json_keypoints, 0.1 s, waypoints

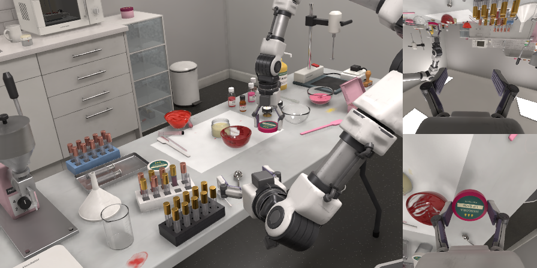R 437 -466 82, 1 0 -100, -79 61 -1, 71. L 686 52 239, 8 -99 -14, 100 8 1, 91. Camera 894 770 717, -16 -88 -45, -97 21 -8
{"right": {"points": [436.5, -466.2, 201.9, 473.3, -494.0, 82.2, 401.4, -438.8, 81.6]}, "left": {"points": [676.5, 170.2, 255.7, 741.3, 56.3, 239.2, 631.1, 47.3, 238.6]}}

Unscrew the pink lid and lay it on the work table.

{"right": {"points": [416.6, -444.3, 191.9, 442.2, -473.2, 71.7, 390.0, -414.7, 72.1]}, "left": {"points": [675.6, 170.9, 256.2, 741.2, 57.5, 238.6, 631.0, 47.7, 238.7]}}
